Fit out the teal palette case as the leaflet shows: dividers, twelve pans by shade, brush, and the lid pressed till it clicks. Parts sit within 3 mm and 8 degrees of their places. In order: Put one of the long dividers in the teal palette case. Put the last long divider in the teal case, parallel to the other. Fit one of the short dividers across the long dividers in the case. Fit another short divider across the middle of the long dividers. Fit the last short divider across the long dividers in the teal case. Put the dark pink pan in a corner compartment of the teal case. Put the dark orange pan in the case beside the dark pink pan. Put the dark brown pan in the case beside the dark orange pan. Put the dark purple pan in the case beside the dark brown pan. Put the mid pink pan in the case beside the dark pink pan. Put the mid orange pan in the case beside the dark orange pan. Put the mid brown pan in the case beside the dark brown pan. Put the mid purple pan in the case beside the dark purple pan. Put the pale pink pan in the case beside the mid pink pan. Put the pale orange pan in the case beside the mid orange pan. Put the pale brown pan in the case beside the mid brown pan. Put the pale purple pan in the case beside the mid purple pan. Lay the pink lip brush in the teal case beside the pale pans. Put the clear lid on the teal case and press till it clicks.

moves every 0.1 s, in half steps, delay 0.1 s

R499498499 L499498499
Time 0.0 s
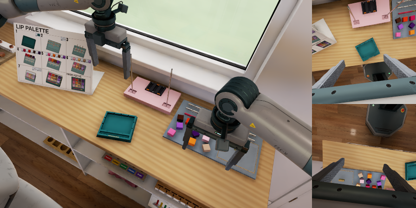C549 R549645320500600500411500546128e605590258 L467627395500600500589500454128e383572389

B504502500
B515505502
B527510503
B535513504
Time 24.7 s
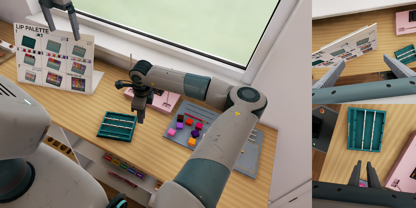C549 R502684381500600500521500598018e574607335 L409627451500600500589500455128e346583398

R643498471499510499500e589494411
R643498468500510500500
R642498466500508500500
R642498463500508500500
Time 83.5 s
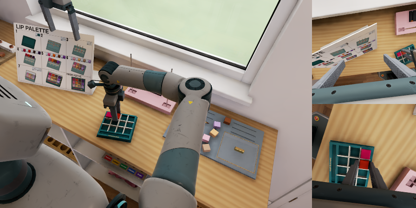C549 R466699396500600500515500599035e538616355 L409627451500600500589500455128e347584398

R500496497
R500482497
R503464497
R515438495500508500500
R532420492500518500500
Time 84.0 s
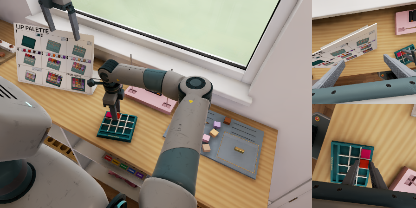C549 R466694396500600500516500599035e539613355 L409627451500600500589500455128e347584398

R552426489500530500500
R566444485500540500500
R576468484500546500500
R579484484500548500500
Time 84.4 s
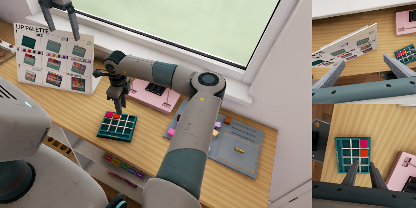C549 R476684395500600500536500593035e548607351 L409627451500600500589500455128e347584398

R580492482500548500500
R581496478500548500500
R581496472500548500500
R581498469500548500500
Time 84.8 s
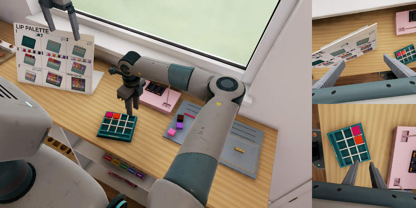C549 R489684392500600500560500580035e560606345 L409627451500600500589500455128e347584398

R580498465500548500500
R580498462500548500500
R581498458499548499500e565492449
R581500458499548499500
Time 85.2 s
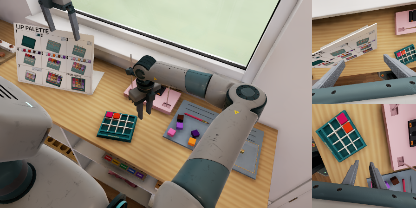C549 R501683387500600501578500563035e569605339 L409627451500600500589500455128e347584398

R581500455499548499500
R581500455500548500500
R581498458500548500500
R581498461500548500500
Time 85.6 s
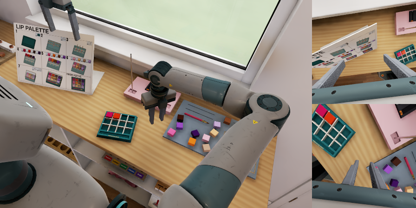C549 R514684380500600500592500539035e580604330 L409627451500600500589500455128e347584398

R580498468500548500500
R580498477500548500500
R580500494500548500500
R580500515499546499500e520500473
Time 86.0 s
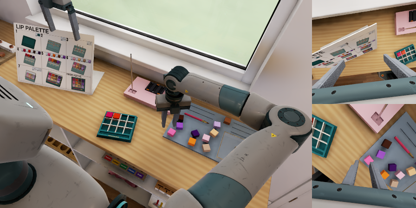C549 R529684376500600501600500508035e591605317 L409627451500600500589500455128e347584398

R571500553499542499500
R559502586500536500500
R545514603500528500500
R535528599501520499500
